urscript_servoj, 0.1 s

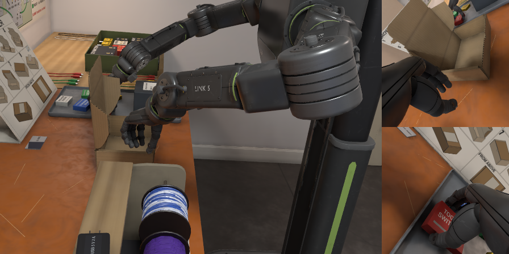R joints 58 54 -83 97 36 -50 59, 561 -247 26, 0 0 -100, 100 4 0, 45, tips 13 11 105, 17 69 105, 3 69 105, -11 68 102, -23 72 92. L joints 103 74 -126 130 67 -28 14, 414 192 130, 5 -7 -100, -64 77 -9, 20, tips 12 -23 104, 18 -55 105, 3 -56 105, -11 -56 102, -23 -58 91. Torso joints 699. Base. Camera 393 1016 563, -8 -90 -42, -99 5 9
servoj([1.0130, 0.9346, -1.4410, 1.6888, 0.6258, -0.8717, 1.0292]) # right
rq_move(111) # right
set_thumb([0.013, 0.011, 0.105]) # right
set_index([0.017, 0.069, 0.105]) # right
set_middle([0.003, 0.069, 0.105]) # right
set_ring([-0.011, 0.068, 0.102]) # right
set_little([-0.023, 0.072, 0.092]) # right
servoj([1.7959, 1.2859, -2.2024, 2.2641, 1.1724, -0.4901, 0.2446]) # left
rq_move(193) # left
set_thumb([0.012, -0.023, 0.104]) # left
set_index([0.018, -0.055, 0.105]) # left
set_middle([0.003, -0.056, 0.105]) # left
set_ring([-0.011, -0.056, 0.102]) # left
set_little([-0.023, -0.058, 0.091]) # left
set_torso([0.699])
set_base([0.000, 0.000, 0.0000])

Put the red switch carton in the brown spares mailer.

servoj([1.0904, 0.9857, -1.4060, 1.7899, 0.7195, -0.9723, 0.9873]) # right
rq_move(158) # right
set_thumb([0.014, 0.025, 0.102]) # right
set_index([0.017, 0.062, 0.105]) # right
set_middle([0.003, 0.064, 0.104]) # right
set_ring([-0.010, 0.066, 0.102]) # right
servoj([1.7953, 1.2865, -2.2027, 2.2646, 1.1709, -0.4897, 0.2452]) # left
rq_move(191) # left
set_thumb([0.012, -0.024, 0.104]) # left
set_index([0.018, -0.056, 0.105]) # left
set_little([-0.023, -0.057, 0.091]) # left
